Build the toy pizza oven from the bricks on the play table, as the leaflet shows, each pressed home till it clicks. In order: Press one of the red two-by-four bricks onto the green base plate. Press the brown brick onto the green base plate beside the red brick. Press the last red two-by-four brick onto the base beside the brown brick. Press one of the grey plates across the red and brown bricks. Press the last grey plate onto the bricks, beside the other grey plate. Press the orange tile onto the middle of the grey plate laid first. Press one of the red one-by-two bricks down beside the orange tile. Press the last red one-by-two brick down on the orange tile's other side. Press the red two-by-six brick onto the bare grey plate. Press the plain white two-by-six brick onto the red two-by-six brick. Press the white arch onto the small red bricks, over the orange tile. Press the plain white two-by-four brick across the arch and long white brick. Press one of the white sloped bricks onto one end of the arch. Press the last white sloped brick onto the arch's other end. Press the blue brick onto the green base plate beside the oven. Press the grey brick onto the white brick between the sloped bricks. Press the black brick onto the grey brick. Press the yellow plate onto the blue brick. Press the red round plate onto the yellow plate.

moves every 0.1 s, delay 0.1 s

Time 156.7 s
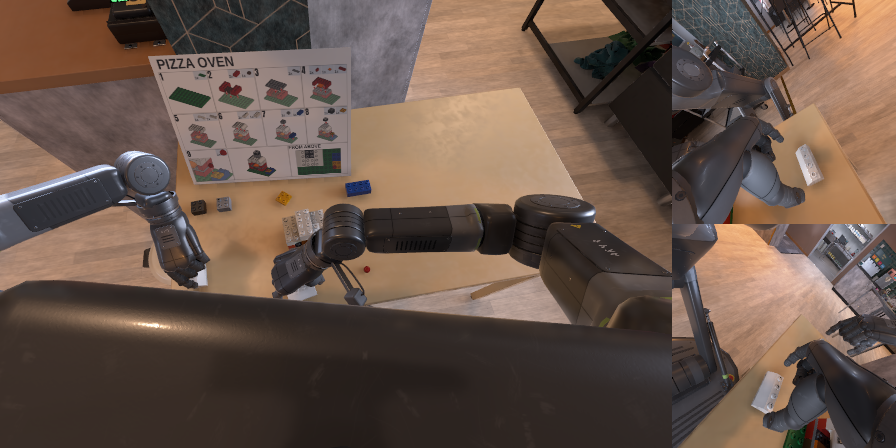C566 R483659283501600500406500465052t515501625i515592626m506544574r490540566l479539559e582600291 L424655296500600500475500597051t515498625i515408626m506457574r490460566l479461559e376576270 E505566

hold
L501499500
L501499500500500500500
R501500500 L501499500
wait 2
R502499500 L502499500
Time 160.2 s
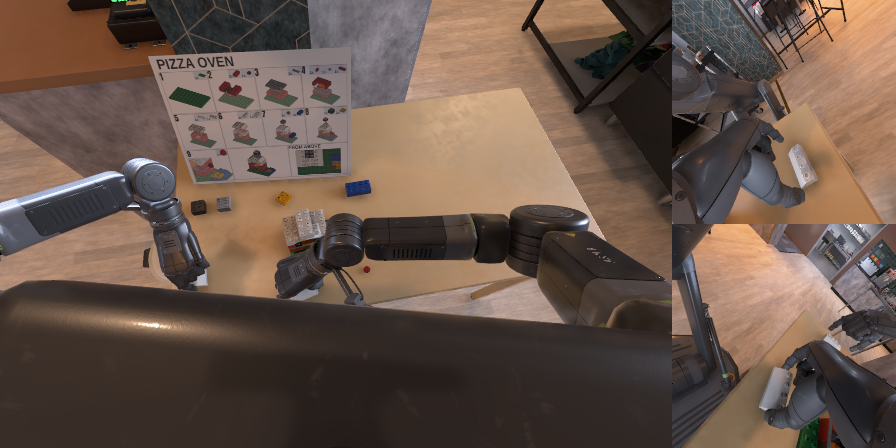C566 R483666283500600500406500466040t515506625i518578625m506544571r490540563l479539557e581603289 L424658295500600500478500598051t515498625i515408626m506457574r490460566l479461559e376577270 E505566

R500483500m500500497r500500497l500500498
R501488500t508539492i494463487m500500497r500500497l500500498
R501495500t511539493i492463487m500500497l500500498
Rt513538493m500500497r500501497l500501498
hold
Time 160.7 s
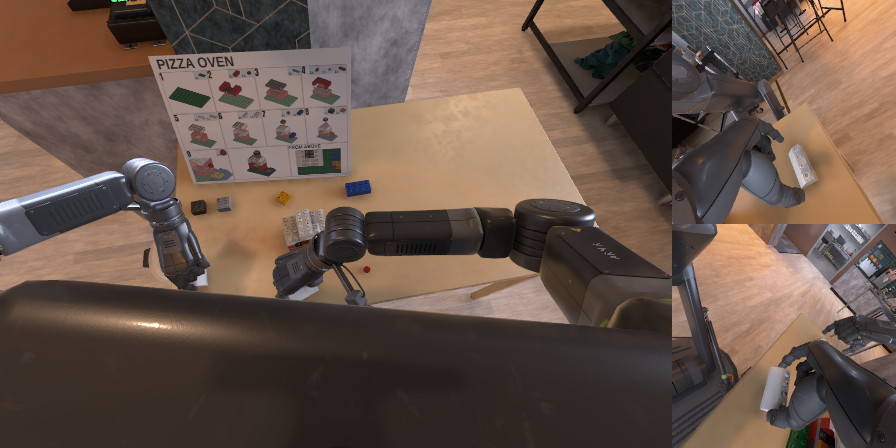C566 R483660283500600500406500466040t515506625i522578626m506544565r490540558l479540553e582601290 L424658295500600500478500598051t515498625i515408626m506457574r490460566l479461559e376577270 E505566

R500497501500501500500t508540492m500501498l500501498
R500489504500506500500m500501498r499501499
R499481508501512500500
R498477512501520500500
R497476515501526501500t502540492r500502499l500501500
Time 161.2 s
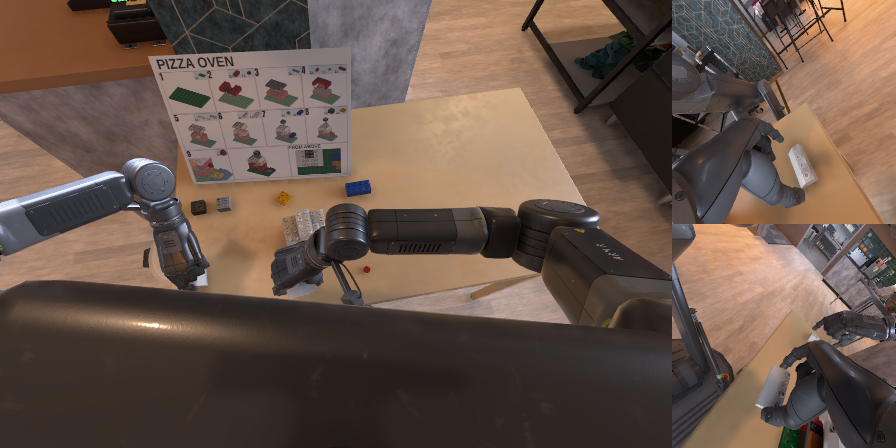C566 R483654286500600501401500483041t521506625i521578626m506545563r490542556l478541551e584602289 L424658295500600500478500598051t515498625i515408626m506457574r490460566l479461559e376577270 E505566

R498478517501529501500
R497480519501530500500
R496482519501531500500
R496483519501531500500
R497484519501531500500
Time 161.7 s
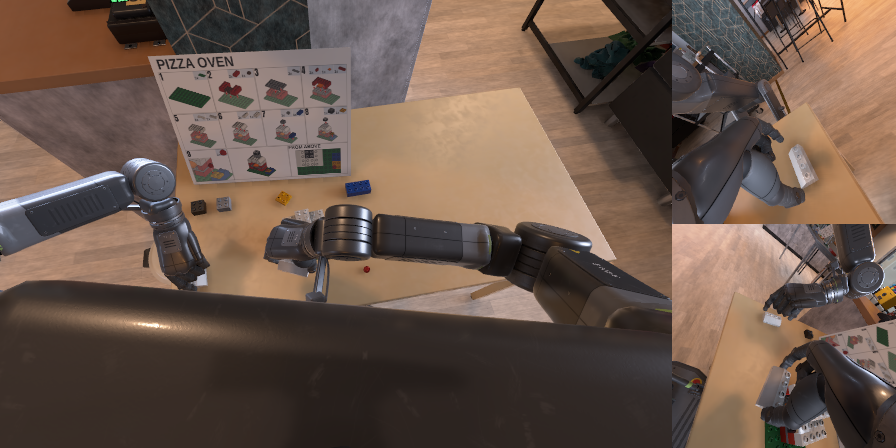C566 R481643296500600502407500538041t521506625i521578626m506545563r490543556l478542551e581609282 L424658295500600500478500598051t515498625i515408626m506457574r490460566l479461559e376577270 E505566

R497485519501531500500e477512492
R496487519501531500500e474511494
R496489520501531500500e470510494
R496491519501531499500e467509494
R496492519501531499500e465506494
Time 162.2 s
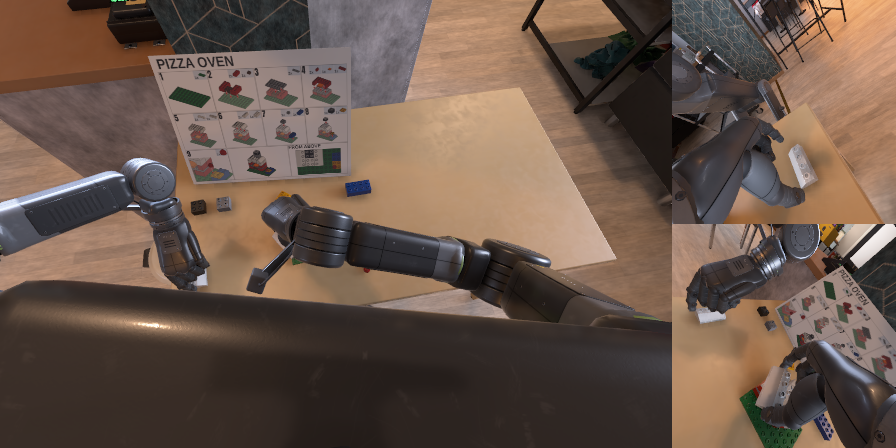C566 R479637307502600503443499582041t521506625i521578626m506545563r490543556l478542551e567615278 L424658295500600500478500598051t515498625i515408626m506457574r490460566l479461559e376577270 E505566

R496495519501531499500e464504495
R497500518501530499500e469499502
R497509516501526499500e477493511
R498517514501520499500e486490514
R500523508501512499500e496492512
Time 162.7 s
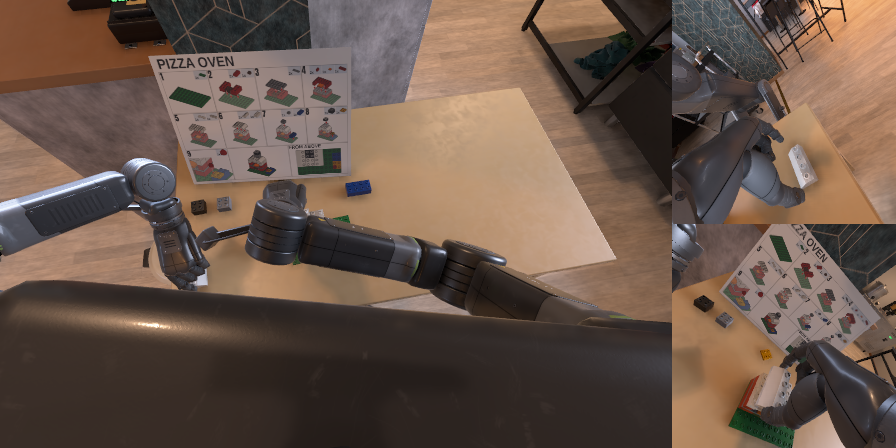C566 R477640316505600502490498600041t521506625i521578626m506545563r490543556l478542551e554613281 L424658295500600500478500598051t515498625i515408626m506457574r490460566l479461559e377577270 E505566

R501522502500504500500e502494508
R501513500e503497505
hold
R501500500
hold
R501500500500498500500
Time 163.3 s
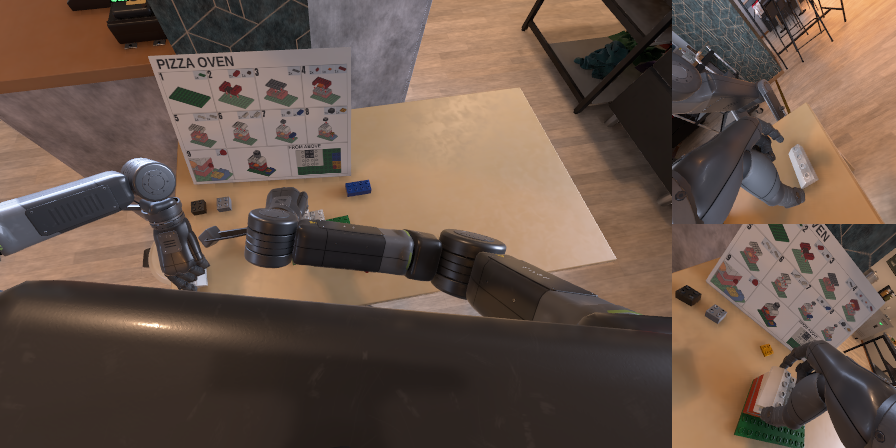C566 R477646316505600502494498600041t521506625i521578626m506545563r490543556l478542551e555612283 L424658295500600500478500598051t515498625i515408626m506457574r490460566l479461559e376577270 E505566

R503501501500493499500e507494509
R505502502500489498500
R506502502499490498500
R504502501499493498500
R502502500
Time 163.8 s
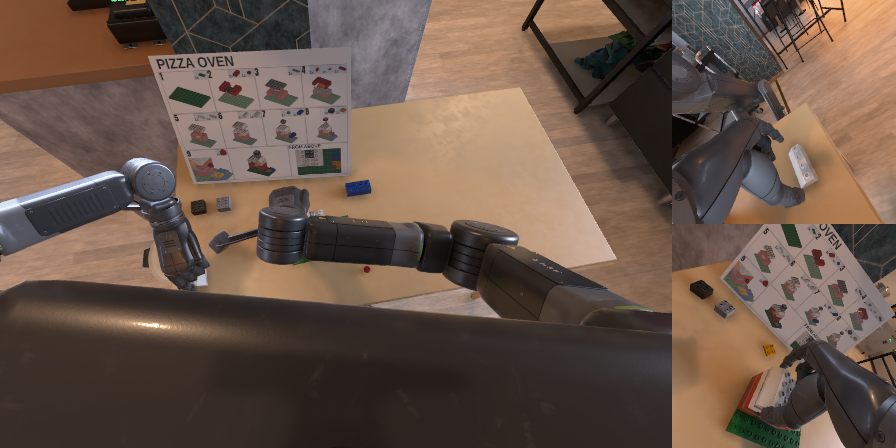C566 R479647317508600502481499598041t521506625i521578626m506545563r490543556l478542551e559610286 L424658295500600500478500598051t515498625i515408626m506457574r490460566l479461559e376577270 E505566

R501503500
R501503500
R501503500
hold
hold
R502506500
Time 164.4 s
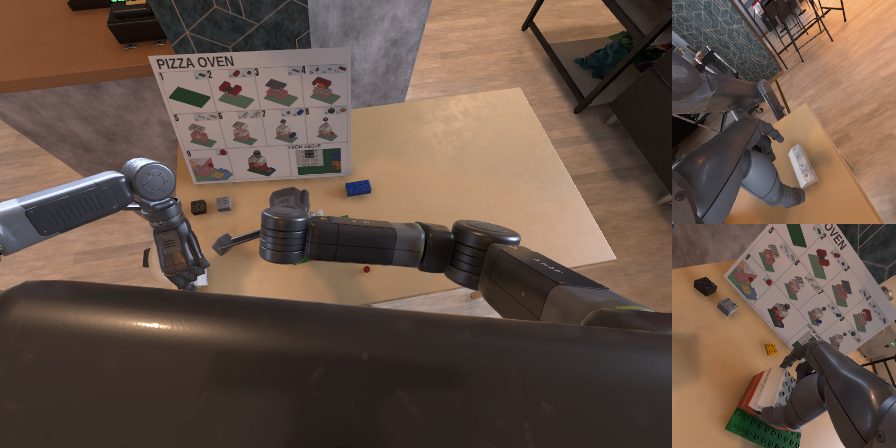C566 R479648317508600503479499598041t521506625i521578626m506545563r490543556l478542551e560610286 L424658295500600500478500598051t515498625i515408626m506457574r490460566l479461559e376577270 E505566

R503510499
R504513499499500499500
R504516499
R504516498499500498500t498539492i499463488
R504517498
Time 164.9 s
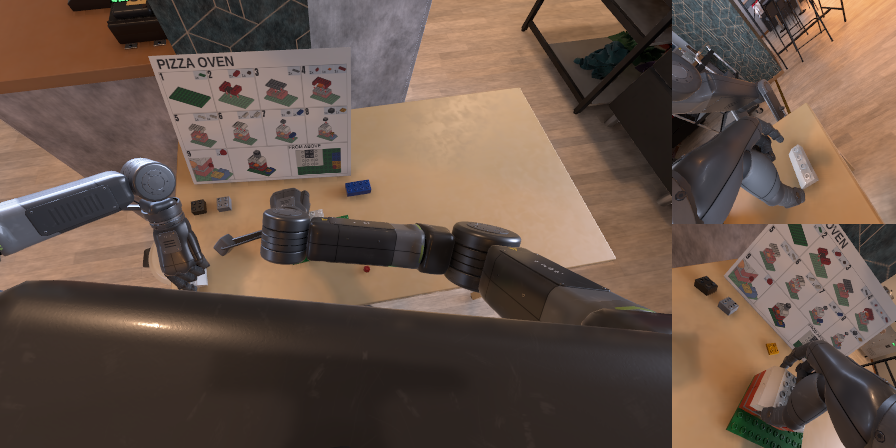C566 R479650317508600503479499598041t520506625i520577625m506545563r490543556l478542551e559610286 L424658295500600500478500598051t515498625i515408626m506457574r490460566l479461559e376577271 E505566

R506516499
R510515499
R510514499t501537494i505465490
R508513499t501536495i505467491
R506509500t501534495i505468491e500499501
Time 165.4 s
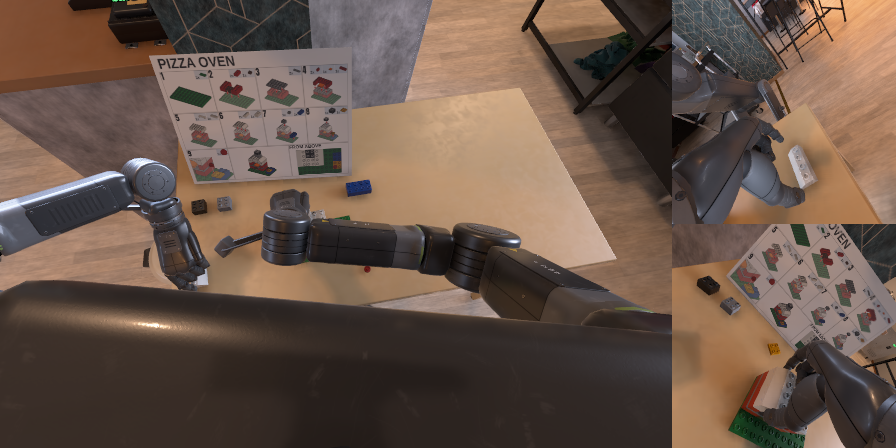C566 R479651317508600503478499598041t517506624i514578625m506545563r490543556l478542551e560611285 L424658295500600500478500598051t515498625i515408626m506457574r490460566l479461559e377577271 E505566

R505505500499501499500i504469492
R505504500i504468491
Rt501537494i504466490
hold
Rt501538493i504465489
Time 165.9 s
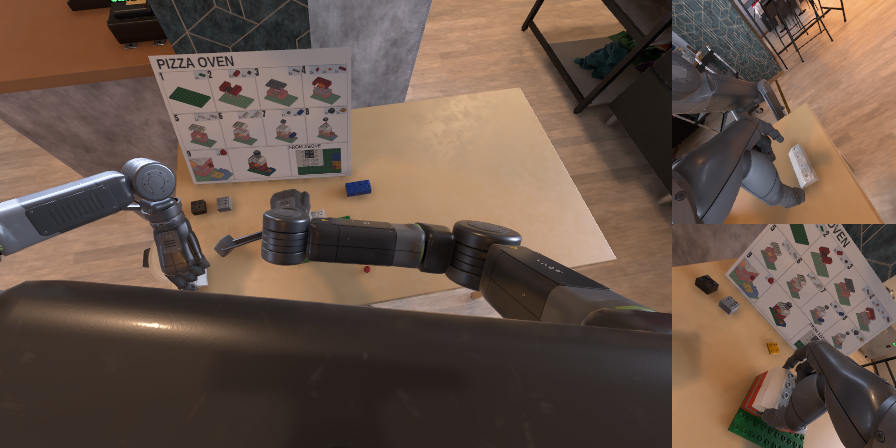C566 R479650317508600502479499598041t517506624i516578625m506545563r490543556l478542551e560610286 L424658295500600500478500598051t515498625i515408626m506457574r490460566l479461559e377577271 E505566

hold
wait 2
Lt500502500i500498500
Lt500506500i500494500
Lt500510500i500490499
Lt500511499i501490498
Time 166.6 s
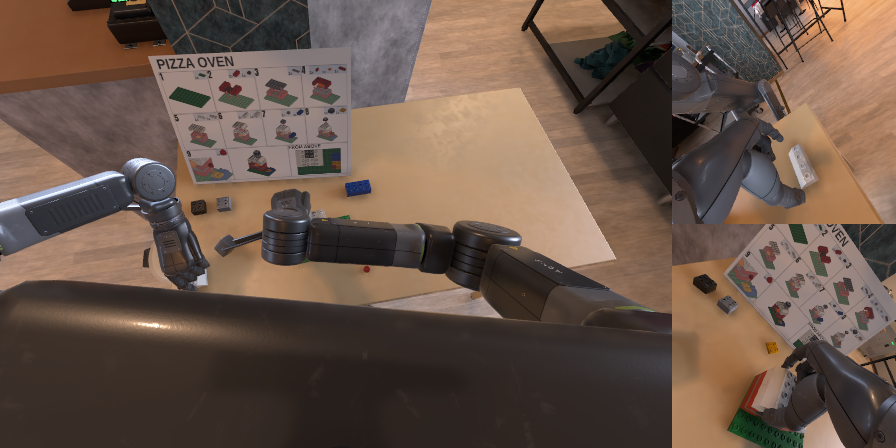C566 R479650317508600503479499598041t518506624i518577625m506545563r490543556l478542551e560610286 L424658295500600500478500598055t515501625i515405626m506457574r490460566l479461559e376577271 E505566

Lt500508498
Lt500504499
hold
Rt501539493
Lt500495501i499503500
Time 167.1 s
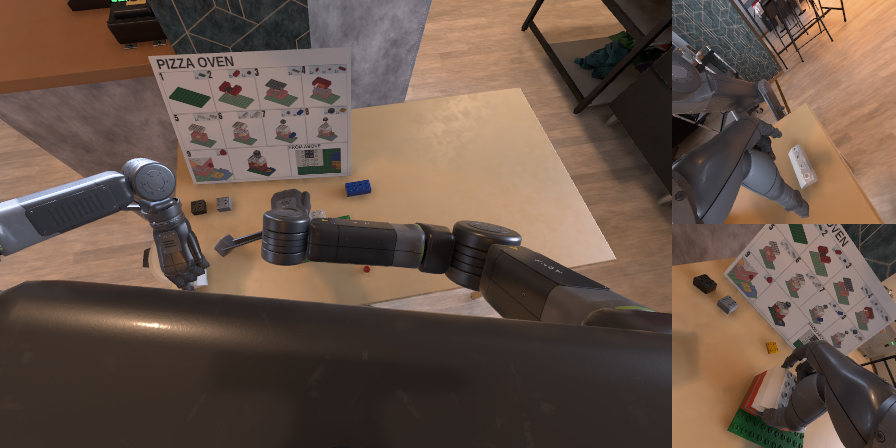C566 R479650317508600503479499598041t518506624i518577625m506545563r490543556l478542551e560610286 L424658295500600500478500598070t515512623i516397625m506457574r490460566l479461559e376577271 E505566

Rt502540493i501464489 L499501500t500490502i499508501
L498504499500499500500t500487501i500511500
L498510499t500488501
Rt504539493i506465489 L499514499500499500500i500503498
Rt504537494i506467490 L500515500t500495499i500506499
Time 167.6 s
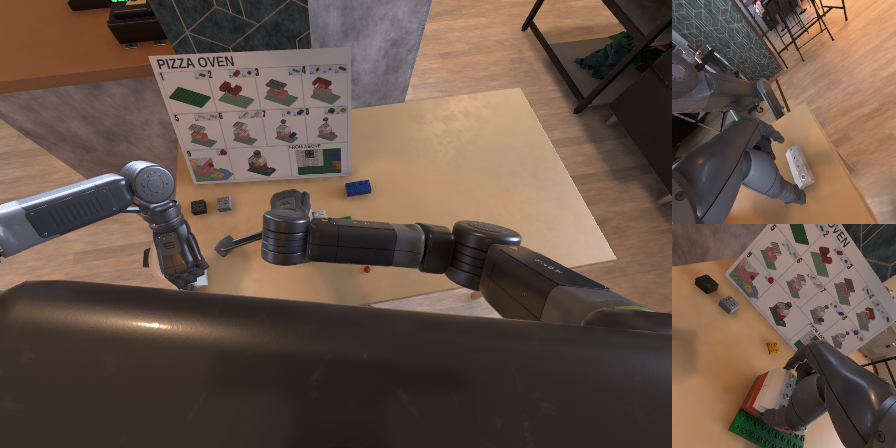C566 R479650317508600502478499598041t516506624i513577625m506545563r490543556l478542551e560610286 L423662295500600500477500597049t515497625i515410626m506457574r490460566l479461559e377579270 E505566

Rt503536495i504468491 L500513500t500492499i500511500
Rt502537494i503467490 L500508501t500491499i500511500
Rt502538494i504466490 Lt500491500i500505500
Lt501490500i501513499m500500499r500500499l500500499
L501500500t502476498i503527496m500500497r500500497l500500497
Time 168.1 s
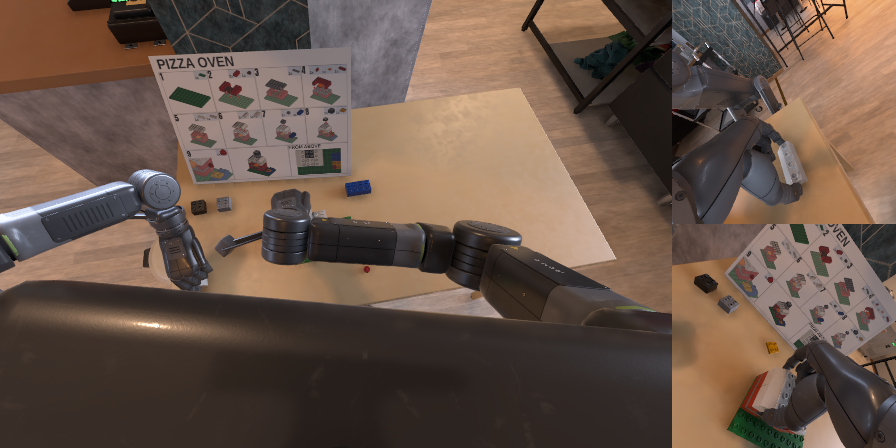C566 R479650317508600502479499598041t518505624i516577625m506545563r490543556l478542551e560610286 L422666295500600500477500597039t515491624i515417625m506457574r490460566l479461559e378581270 E505566

Rt502540493i504465489 Lt503464493i504538491l501500497
Ri504464489 Lm500500497r500500497
L500496501t503461491i504538489m500500497r500500497l501499498
L500492501m500500497l500500498
L501485501m500500497r500500497l500500498
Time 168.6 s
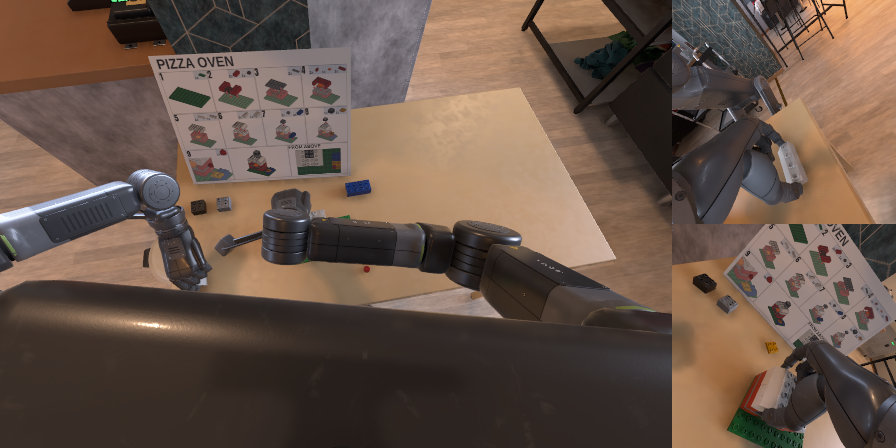C566 R479650317508600502479499598041t518505624i519577625m506545563r490543556l478542551e560610286 L422665294500600500477500597038t516491625i515419625m506456570r490460562l479460555e377580270 E505566

L501482501t502462491m500500497r500500497l500500498
L501487501
Li505537490m500500497r500499497l500499498
Lt502464493i504536491m500500497
Lt502465493i503534491
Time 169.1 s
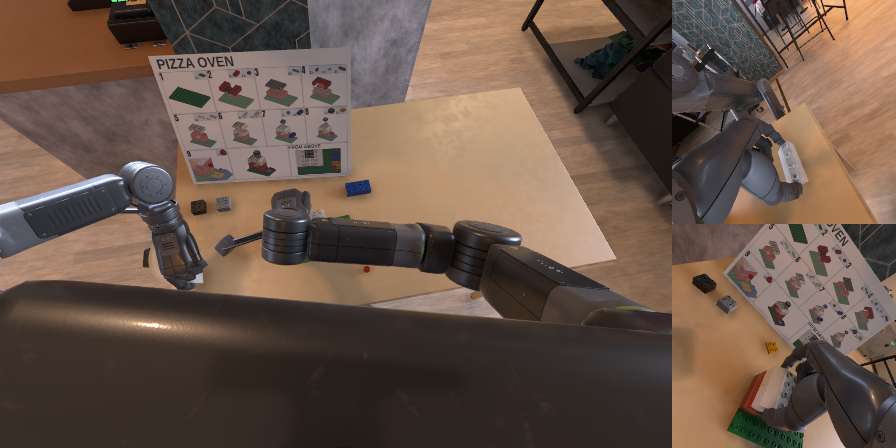C566 R479650317508600503479499598041t518506624i519577625m506545563r490543556l478542551e560610286 L423660295500600500477500597038t515491624i517419626m506456565r490459557l479460552e376577270 E505566

Rt503540492 Lt502466493m500499498r499499499l500499499
Lt502467494i504533492
Lt502468494i504532493r500498499l500499499
Lt502469494i504531493
Li503531493
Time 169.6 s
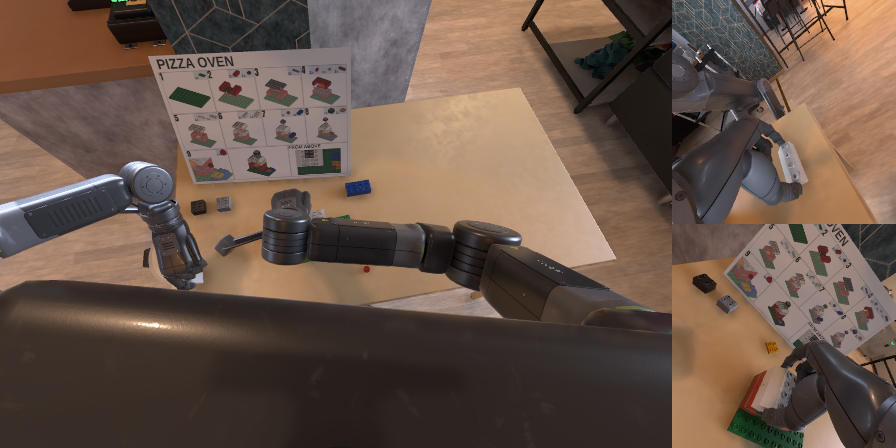C566 R479650317508600503479499598041t518506624i519577625m506545563r490543556l478542551e560610286 L423660295500600500477500597039t515491624i516419625m506455563r490457556l478458551e376577270 E505566

Lt502468494
Rt504540493 Lt503466493i503534491
Lt503464493i503535491
R501503499t502521499i499481497 L501499501
R501500499t499500500i500500501 L501498501
R501496499t500499500i501501500 L503495502
